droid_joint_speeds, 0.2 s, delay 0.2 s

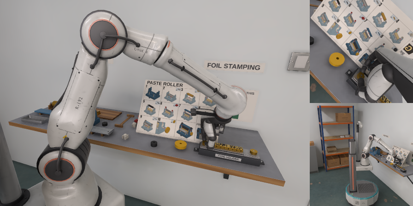R joints 43 16 105 27 67 -118, 539 -252 40, 2 0 -100, 84 54 2, 7, tips 22 46 154, 26 86 156, 9 62 91, -14 59 81, -31 59 73. Torso joints 355. Base. Camera -119 -447 452, 76 56 -33, 60 -80 2

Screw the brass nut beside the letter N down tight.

[-0.05, -0.21, 0.27, 0.22, -0.52, 0.60, 1.00, 0.002, 0.005, 0.001, 0.000, 0.000, 0.000, 0.000, 0.000, 0.000, 0.000, 0.000, 0.000, 0.000, 0.000, 0.000, 0.000, 0.000, 0.000, 0.00]
